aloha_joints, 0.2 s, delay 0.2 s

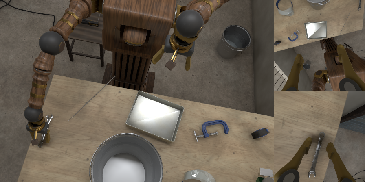R joints 108 12 0 57 -1 -33 -11, 656 -344 38, 29 0 -96, -1 -100 0, 45. L joints 166 9 33 71 -16 -101 28, 404 150 525, 0 0 -100, 0 -100 0, 100. Torso joints 477. Camera 853 28 1253, -40 3 -92, -16 98 10
[2.901, 0.166, 0.581, 1.237, -0.283, -1.769, 0.484, 1.00, 1.880, 0.209, 0.006, 0.988, -0.012, -0.584, -0.189, 0.45, 0.477]

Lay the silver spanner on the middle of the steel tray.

[2.901, 0.166, 0.581, 1.237, -0.284, -1.769, 0.484, 1.00, 1.828, 0.217, 0.028, 0.911, -0.001, -0.483, -0.199, 0.45, 0.477]
